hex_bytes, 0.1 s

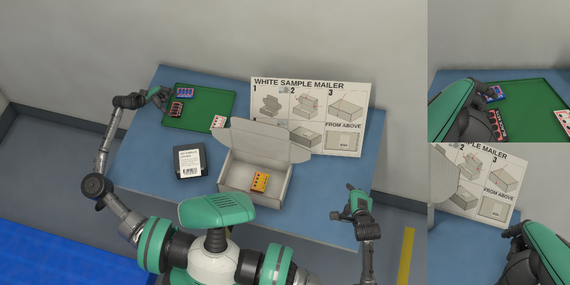R 288 1604 706, -24 91 34, 32 -25 91, 72, tips 15 -12 123, 15 106 124, 6 44 74, -10 40 66, -21 39 60. L -325 1635 1172, 68 72 -14, -21 0 -98, 59, tips 15 4 124, 15 -97 125, 6 -43 74, -10 -41 66, -21 -40 59. Base. Camera 1716, -8 85 51, 100 10 0

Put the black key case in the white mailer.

8008008008008008004168008008008008008008008008008008008008008008007A77D3834800800800626800800800800800800800800800800800800800800800800800800
